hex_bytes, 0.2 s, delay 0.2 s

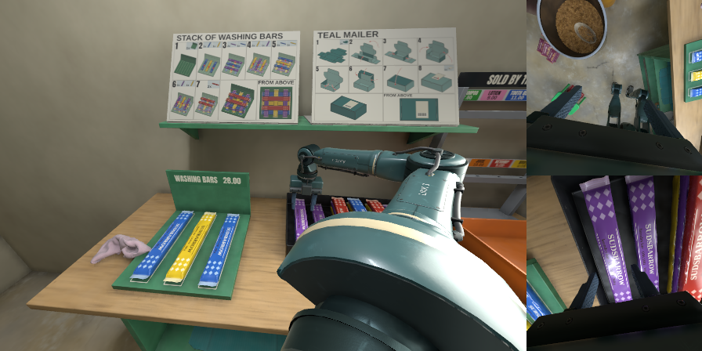R 151 401 552, -1 100 1, 99 1 -12, 59. L -454 146 -53, 0 100 0, 57 0 82, 110. Base. Head -55 26. Camera 507, 0 44 90, 100 0 0

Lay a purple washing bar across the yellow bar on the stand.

8047FA811800800800779800800800800800800000800800800800800
